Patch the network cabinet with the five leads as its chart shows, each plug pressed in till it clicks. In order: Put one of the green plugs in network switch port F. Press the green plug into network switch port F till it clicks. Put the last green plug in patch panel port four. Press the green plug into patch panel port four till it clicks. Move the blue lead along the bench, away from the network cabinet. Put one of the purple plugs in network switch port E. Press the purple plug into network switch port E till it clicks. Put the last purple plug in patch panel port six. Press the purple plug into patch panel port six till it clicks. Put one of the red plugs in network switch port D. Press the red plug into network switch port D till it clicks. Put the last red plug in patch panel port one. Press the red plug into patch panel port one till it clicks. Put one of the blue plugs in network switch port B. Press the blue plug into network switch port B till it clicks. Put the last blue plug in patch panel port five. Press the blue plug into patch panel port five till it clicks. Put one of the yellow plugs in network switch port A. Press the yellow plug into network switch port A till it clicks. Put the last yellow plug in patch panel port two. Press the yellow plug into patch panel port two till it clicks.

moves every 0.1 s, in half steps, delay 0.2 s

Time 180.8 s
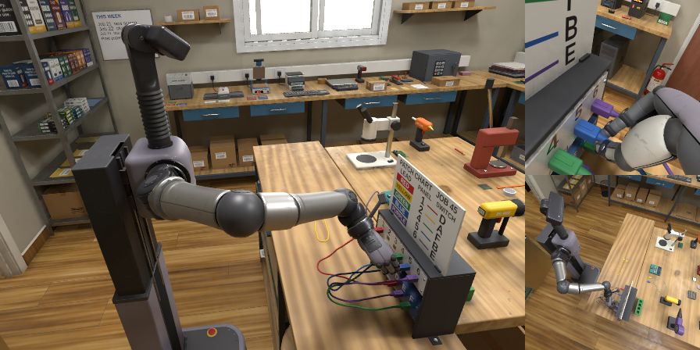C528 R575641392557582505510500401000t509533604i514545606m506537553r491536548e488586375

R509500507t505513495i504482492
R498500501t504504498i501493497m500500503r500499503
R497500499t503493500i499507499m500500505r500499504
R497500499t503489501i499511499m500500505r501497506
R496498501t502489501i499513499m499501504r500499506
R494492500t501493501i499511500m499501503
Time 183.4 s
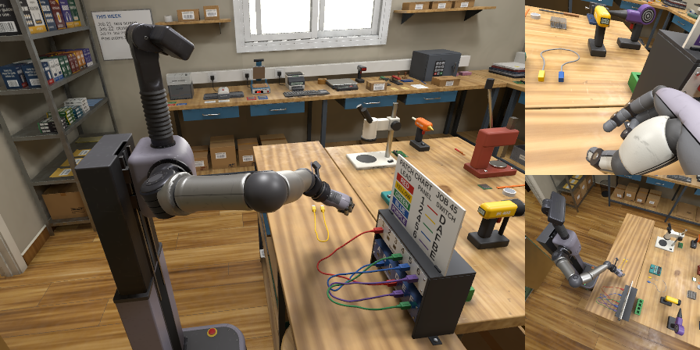C528 R560649469526582551589499454012t513522604i513557605m505537562r491534556e499585393

R475566618500464500500
R478564608500468500500
R482562594500474500500
R484556578500478500500
R486550561500484500500
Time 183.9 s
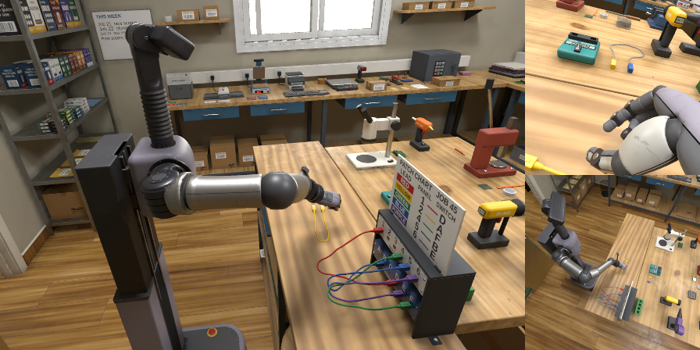C528 R555663494511582556598500481012t513522604i513557605m505537562r491534556e505595410

R490542542
R494528524
hold
hold
hold
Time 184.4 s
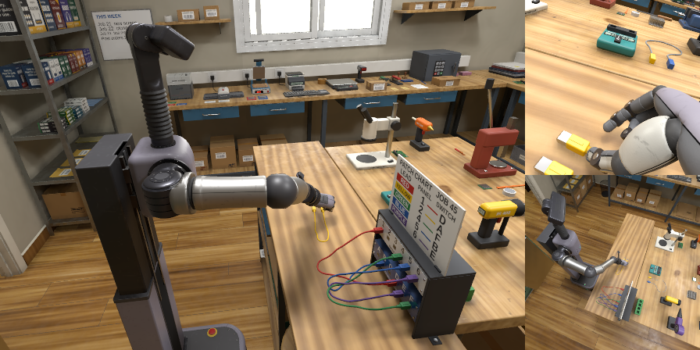C528 R552673507505582557600500492012t513522604i513557605m505537562r491534556e506602420

hold
hold
hold
R499498498
hold
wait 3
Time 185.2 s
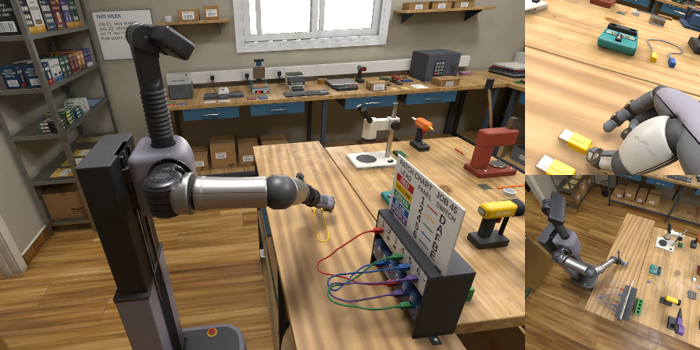C528 R552674507505582557600500492012t513522604i513557605m505537562r491534556e506603421

R499506513500498500500
R501516525500496500500
R500524530
R498526524500496500500
R497524514
R498520507
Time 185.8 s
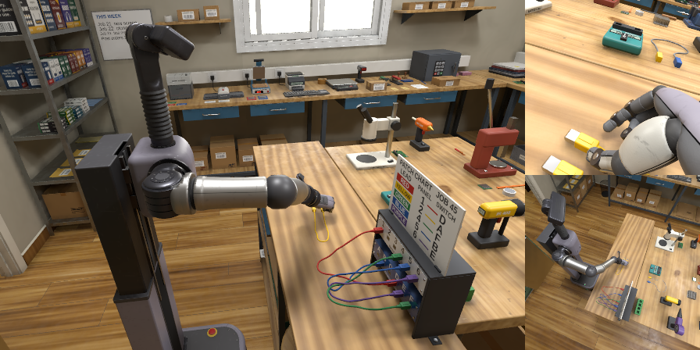C528 R553676510504582557600500494012t513522604i513557605m505537562r491534556e506604424

R499514503
hold
Ri500499500
R498504501t500506499i501493499m500500499r500500499
Rt501512497i502487497m500500497r500500497
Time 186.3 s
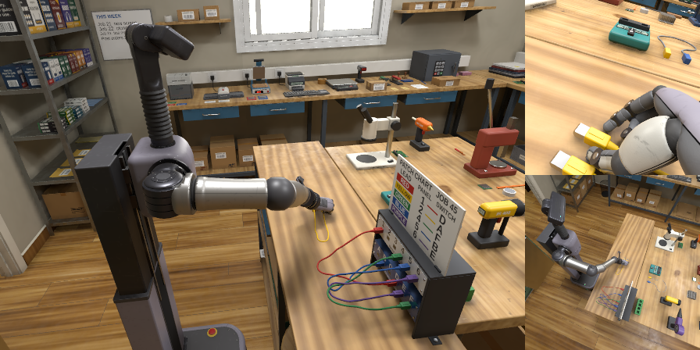C528 R553680511503582557600500495012t513522604i513557605m505537562r491534556e506607426

Rt501515496i502485495
Rt500515495i501487495m500500497
Rt500515495i502487495m500500497r500500498
Rr500500498
Rt500515495i502487495m500500497r500500498
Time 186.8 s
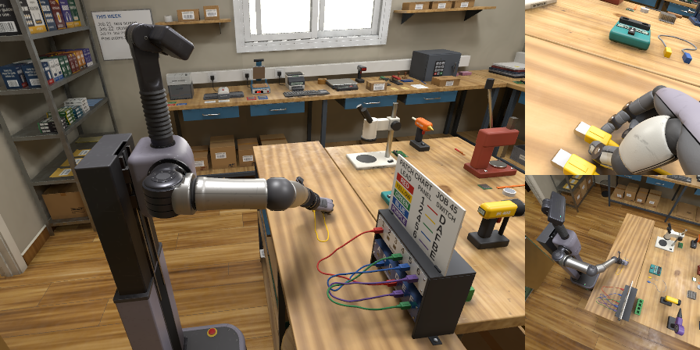C528 R552680511503582557600500495003t514528603i514549604m505537559r491534553e506607426

Rt500516495i501486495r500500498
Ri502485494m500500498r500500498
Rm500500498r500501498
hold
Rt500516494m500501498r500501498
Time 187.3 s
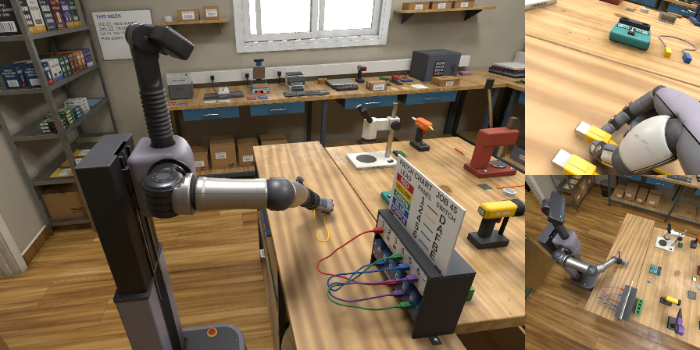C528 R552680511503582557600500495002t514528603i513550604m505537555r491534550e506607426

R500498500
R499482496500504500500
R493464488500508500500e504480482
R484448468500518500500t501510497i500490497r500501499e504470460
R475444445499530498500t502505499i499495499
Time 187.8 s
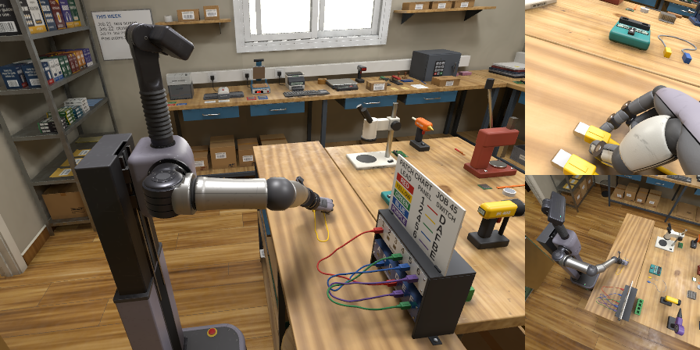C528 R552679511503582557600500494003t513529603i515550604m505538553r491535548e506607426

R475452420499544498500
R479462403499552498500t502507498i500492497
R490472393498558501500t501510497i501490496
R504478390498560501500t501512496i502488495
R517482389499562503500t501514495i502487495
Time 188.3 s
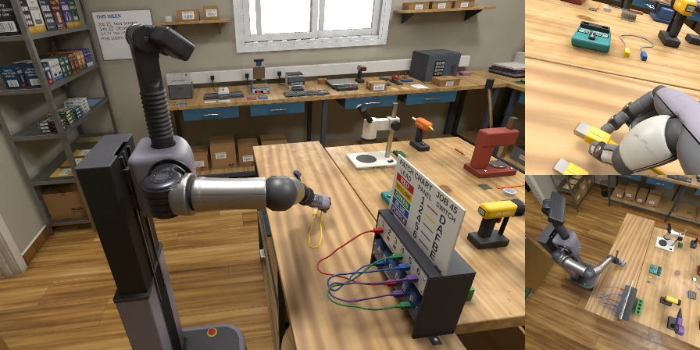C528 R549670499516582555596500472004t514528604i513551605m505538553r491536547e506601416

R526486390498562501500t502516494i503486494e495494463
R533486392498560501500i503485494e494502462
R535486393496558501500t502517494i503484494
R536486395497556503500t501511496i501489496
R533486394499556503500t500506498i499494498
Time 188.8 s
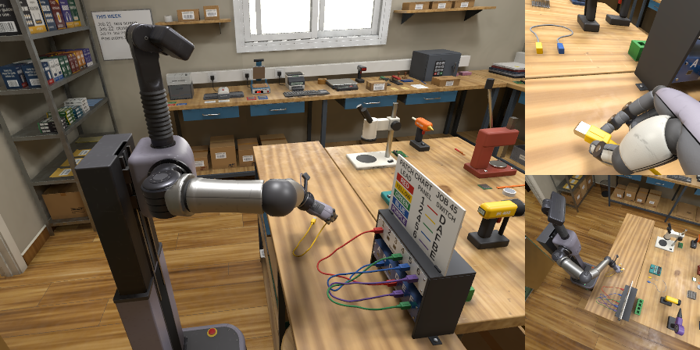C528 R553666475538582542575500434003t514529604i514550604m505538553r491536547e505598406

R531484395498554501500
R529482393498554501500
R526484392498552501500t501507498
R523486394498550501500
R519492401500542500500e488504468
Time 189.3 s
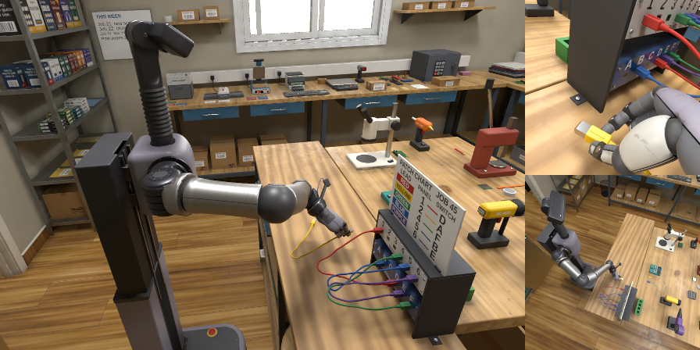C528 R561663452550583524543500410004t514528604i513550605m505538553r491536547e503597400

R517498413500534500500e489506470
R517506430500522500500e490510474
R515506448498514501500e493508481
R510508469e496508489
R503504486e499502496
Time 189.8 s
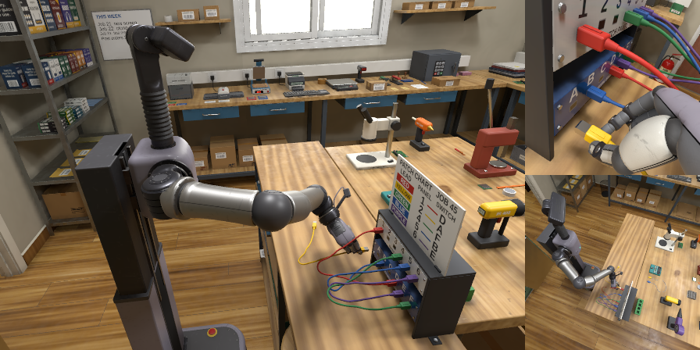C528 R565662431554584508514500401004t514528604i513550605m505538553r491536547e501598393

Re500498500
hold
hold
hold
hold
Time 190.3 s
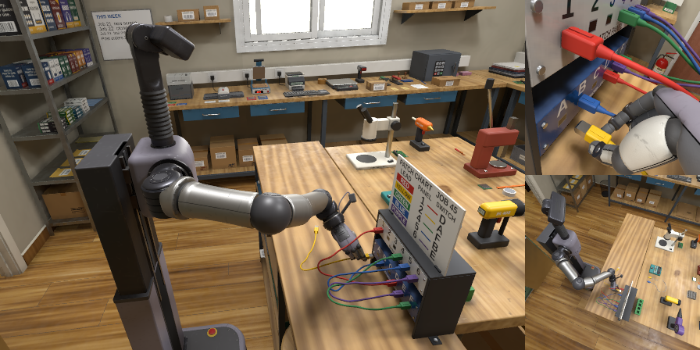C528 R567663427554584506512500401004t514528604i513550605m505538553r491536547e500598392

hold
R497498503t499507498
hold
hold
hold
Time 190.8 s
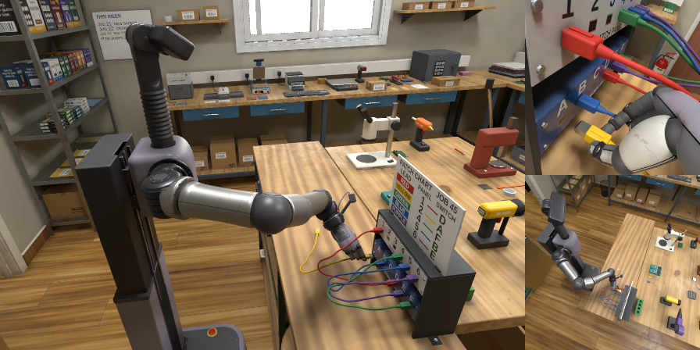C528 R567663427554584506512499401004t514528604i513550605m505538553r491536547e500598392

hold
R505498502497496499500
R510498505494494500500
R515498505492492501500
R515498507492492501500
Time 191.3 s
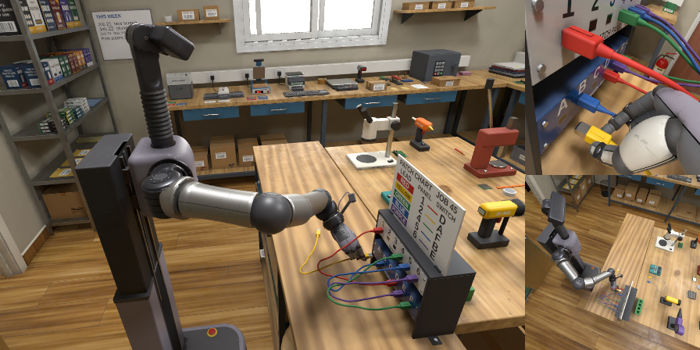C528 R567663427554584506512499401004t513528604i513550605m505538553r491536547e501598392

R515498505494494500500
R512498504
R510498503
R510498505
R510498505
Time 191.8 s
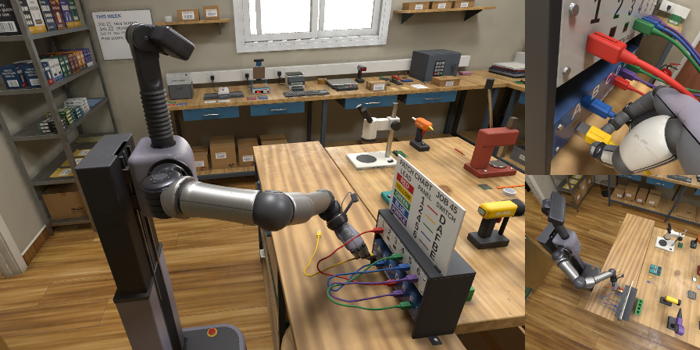C528 R570663427553584504517494402004t513528604i513550605m505538553r491536547e502598394

R511498507
R511498507
R514498508t502509497i502491497
Rt503510497i502489496
Rt503512496i502487495
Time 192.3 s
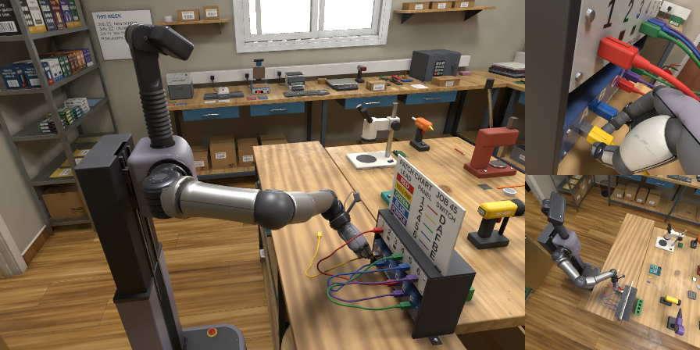C528 R572663428553584504517494402003t512528604i513551605m505538553r491536547e502598396

Rt504514495i503485494
Rt504516495i503483494
Rt504516494i503482493
hold
hold
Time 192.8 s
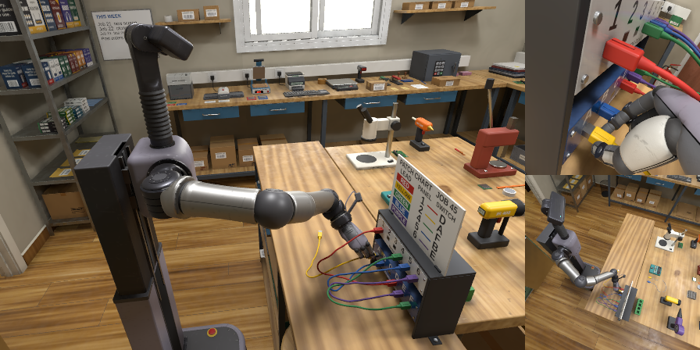C528 R573663428553585504517494402002t512529603i514551605m505538553r491536547e502599397

hold
R507498506t506525488i506473486r500500501
Rt507533481i508466478
R509498507t507533480i508465477
Rt506534480i508465477
R509498507r500500499
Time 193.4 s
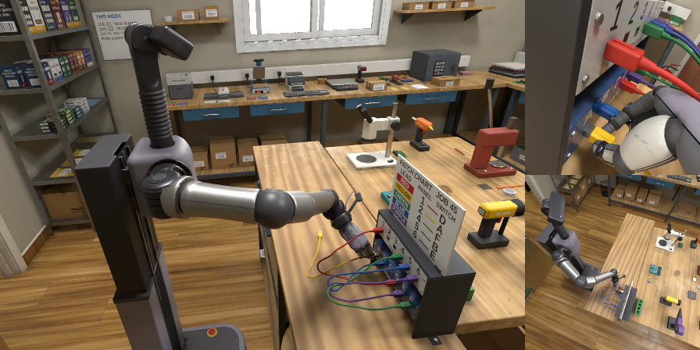C528 R573663428553585504517494402001t513530603i513550605m505538553r491536547e503599397

Rt507533480
hold
hold
R502498506t504518492i504480491
R497498503t499500500i500499500
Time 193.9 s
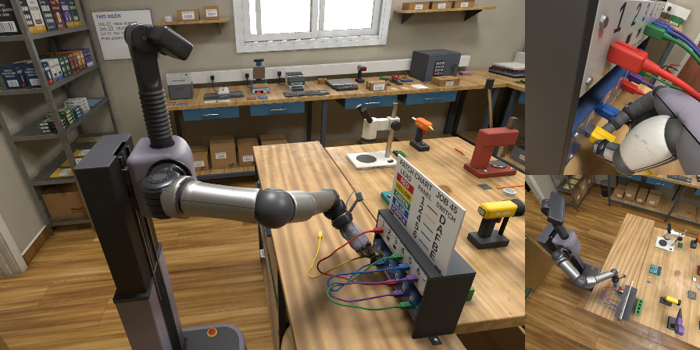C528 R573663428553585504516494402001t512531603i513551605m505538553r491536547e503599398

R496500501t500498500i500501500
R496500501t500497500i500502500
R491500499501500497500t500497500i500503500
R487500499505502496500t500497500
R482500496507506495500
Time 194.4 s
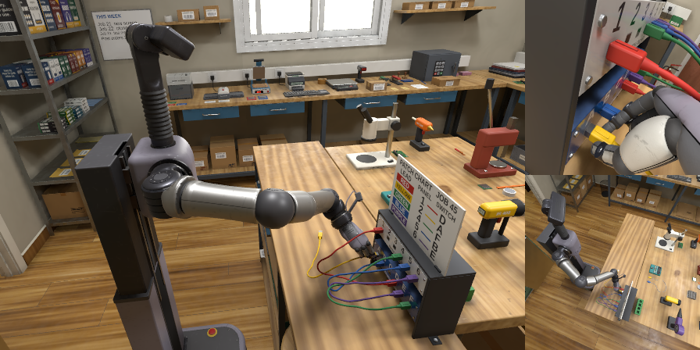C528 R573663428553584504517494402005t512529603i513553605m505538553r491536547e503598397

R479502495507506495500t500496501m500499504r500499503
R479502495507506495500m500500505r500498505
R480502497507506495500t500497501m500500505r500498506
R485500499m500500504r500499505
Rm500500503r500499504
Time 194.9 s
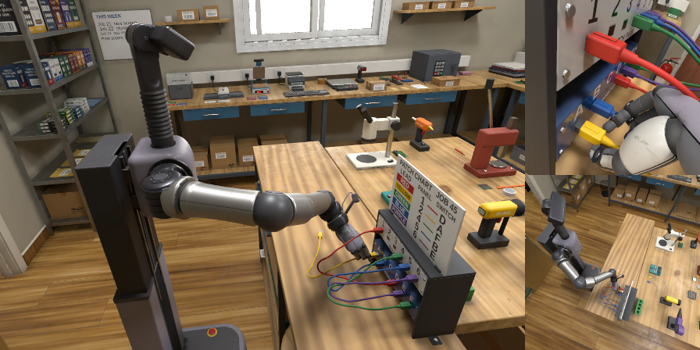C528 R570664428556583506514498401010t512524604i513556605m505537556r491535549e501598394

R496498501i500501500
Rm500500502
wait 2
Rt501505500i500495500m500499502
hold
Ri500495500
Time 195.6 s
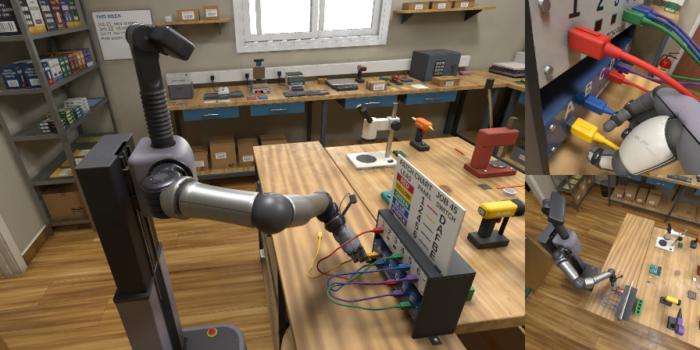C528 R569664427557582507512500401012t512523604i513557605m506537561r491533555e501599393

Rt500504500i500495500
Rt500503500i501495500
Rt500504500i501494500
Rt500504500i501494500
Rt500504500i501494500
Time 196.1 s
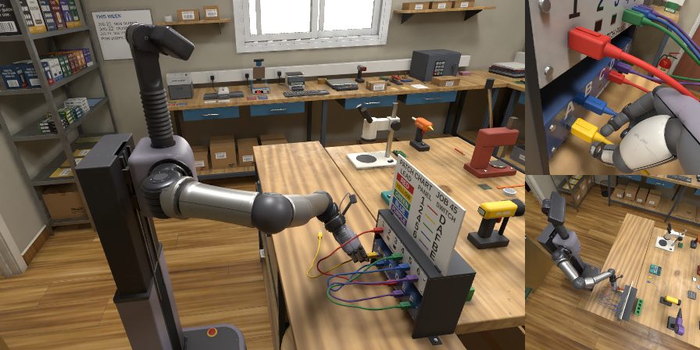C528 R569664427557582507512500401002t513529604i513550606m506536563r491533555e501599393

Rt500502499i500496498
Rt501510497i502489496m500500498r500501499
Rt502517494i503483493m500500497r500500497
Rt501519493i503483492
R501498504t502521493i503482492m500500497r500500498
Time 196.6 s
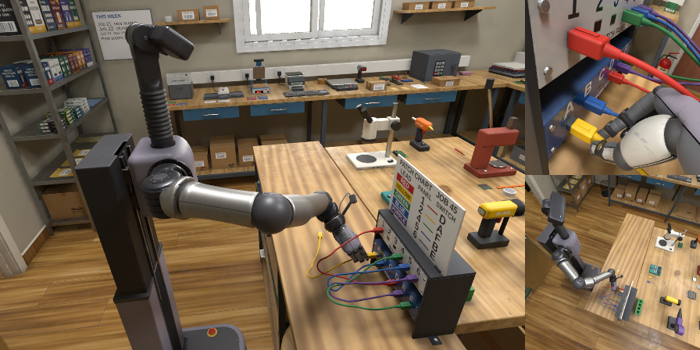C528 R568664427557582506512500401000t513529605i514544606m506536562r491534555e501598393

R505498507m500500497r500500498
R509496507t502520493r500500498
R512496508m500500497r500500498
R515498507
R518498508i503480491m500500497r500501498
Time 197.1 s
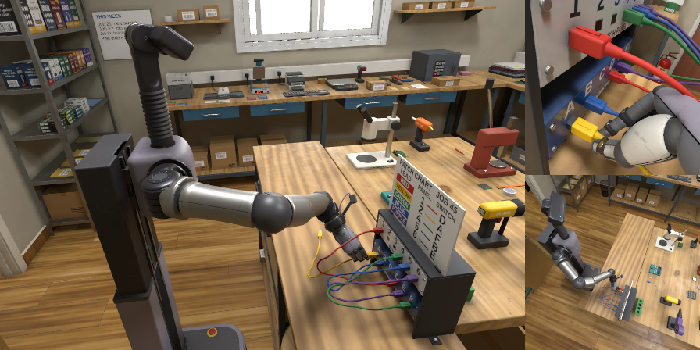C528 R569664427557582506512500401000t512532605i514545606m506536558r491534551e501599393

R519500510
R521498509
R521500511m500501499r500501498
R524500513
R526500514
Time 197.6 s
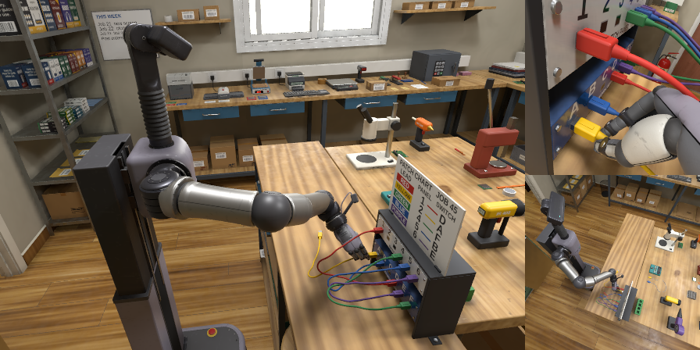C528 R570664428557582506511500401000t510534604i514546606m506536554r491535549e502599395

R526500512
R524498513
R524500513
hold
hold
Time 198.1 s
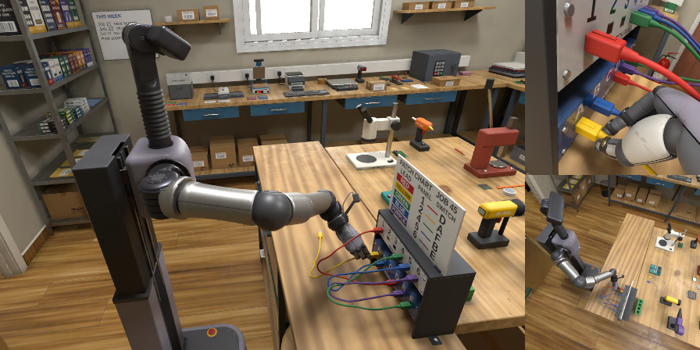C528 R571664428557582506511499401000t510535604i513547606m506537553r491535547e502599396

hold
hold
hold
R509500507t504513495i503480492
R499500503t504502498i502491496m500500503r500499503
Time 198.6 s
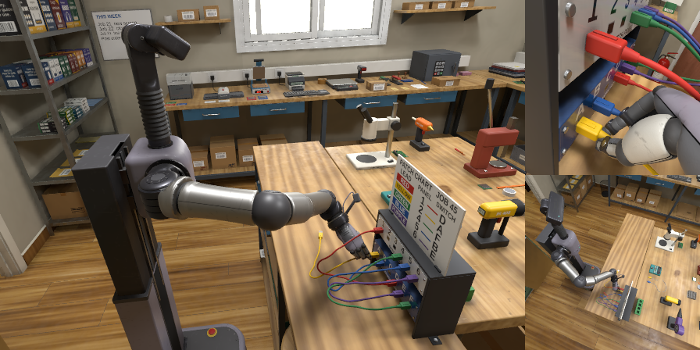C528 R571664428557582505511499401000t510536604i513547607m506537553r491535547e502599397

R497500503t503491500i500504498m500500505r501498506
R499498503t501487501i498509499m500500505r500499508
R496496501t501486501i498510499m500500505r500499505e496504489
R493492494500498500500t500492501i499509500m500501503r500500503
R484480497500494500500t500497500i499506499m500500502
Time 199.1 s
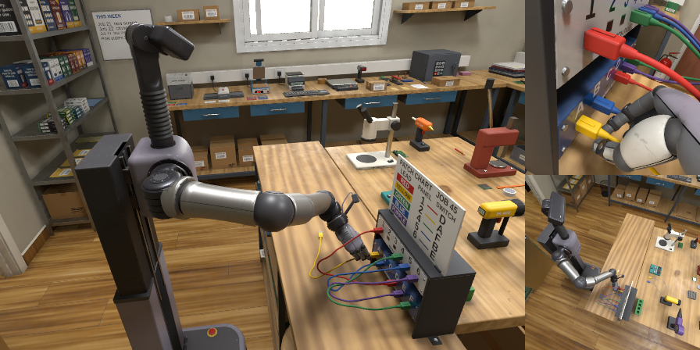C528 R571664429557582507512500401002t513529604i513551605m506537558r492534552e502599395

R476470505500486500500i500501500m500500502
R469472524500472500500i500498501
R464486541500456500500
R462504559500442500500i500498500
R460518570500432500500
